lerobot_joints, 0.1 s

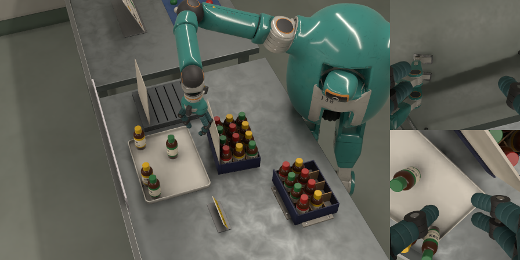R joints 88 108 -80 106 107 -85 -56, 358 -483 217, 0 0 -100, 29 96 0, 33, tips 0 -26 145, 12 25 147, -12 25 147. L joints 83 119 -65 113 -66 94 21, 296 483 287, 0 0 -100, 100 9 -1, 90, tips 0 54 146, 12 -53 147, -12 -53 147. Torso joints 484. Base. Camera 1572 -209 1619, -64 -15 -75, -18 98 -4
{"right_j1.pos": 87.5, "right_j2.pos": 108.0, "right_j3.pos": -80.0, "right_j4.pos": 106.4, "right_j5.pos": 106.5, "right_j6.pos": -84.7, "right_j7.pos": -56.1, "right_grip.pos": 26, "right_thumb_x.pos": 0.0, "right_thumb_y.pos": -25.6, "right_thumb_z.pos": 145.3, "right_index_x.pos": 11.5, "right_index_y.pos": 24.5, "right_index_z.pos": 146.7, "right_middle_x.pos": -11.5, "right_middle_y.pos": 24.8, "right_middle_z.pos": 147.0, "left_j1.pos": 82.7, "left_j2.pos": 119.0, "left_j3.pos": -65.1, "left_j4.pos": 112.5, "left_j5.pos": -66.5, "left_j6.pos": 94.3, "left_j7.pos": 21.3, "left_grip.pos": 71, "left_thumb_x.pos": 0.0, "left_thumb_y.pos": 54.4, "left_thumb_z.pos": 145.6, "left_index_x.pos": 11.5, "left_index_y.pos": -52.7, "left_index_z.pos": 146.9, "left_middle_x.pos": -11.5, "left_middle_y.pos": -52.9, "left_middle_z.pos": 146.7, "t1.pos": 483.7, "forward.pos": 0.0, "left.pos": 0.0, "turn_left.pos": 0.0}

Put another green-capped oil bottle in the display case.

{"right_j1.pos": 82.8, "right_j2.pos": 111.1, "right_j3.pos": -82.7, "right_j4.pos": 102.9, "right_j5.pos": 106.1, "right_j6.pos": -79.7, "right_j7.pos": -64.4, "right_grip.pos": 27, "right_thumb_x.pos": 0.0, "right_thumb_y.pos": -25.7, "right_thumb_z.pos": 145.2, "right_index_x.pos": 11.5, "right_index_y.pos": 25.0, "right_index_z.pos": 146.6, "right_middle_x.pos": -11.5, "right_middle_y.pos": 25.3, "right_middle_z.pos": 147.0, "left_j1.pos": 82.7, "left_j2.pos": 118.9, "left_j3.pos": -65.0, "left_j4.pos": 112.5, "left_j5.pos": -66.5, "left_j6.pos": 94.3, "left_j7.pos": 21.3, "left_grip.pos": 71, "left_thumb_x.pos": 0.0, "left_thumb_y.pos": 54.4, "left_thumb_z.pos": 145.6, "left_index_x.pos": 11.5, "left_index_y.pos": -52.7, "left_index_z.pos": 146.9, "left_middle_x.pos": -11.5, "left_middle_y.pos": -52.9, "left_middle_z.pos": 146.7, "t1.pos": 483.7, "forward.pos": 0.0, "left.pos": 0.0, "turn_left.pos": 0.0}
